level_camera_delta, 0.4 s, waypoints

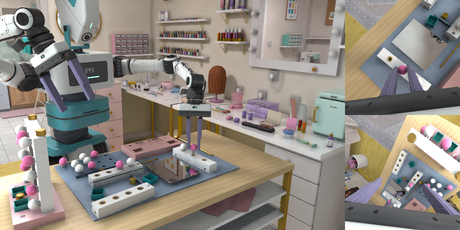R -285 196 854, 43 90 -4, -78 39 49, 128. L 86 429 1094, -3 94 -34, -100 0 9, 27. Base. Camera 503, 0 27 96, 100 -1 0

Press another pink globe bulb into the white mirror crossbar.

R499500500500500500500 L501518500500500500473 B500500500
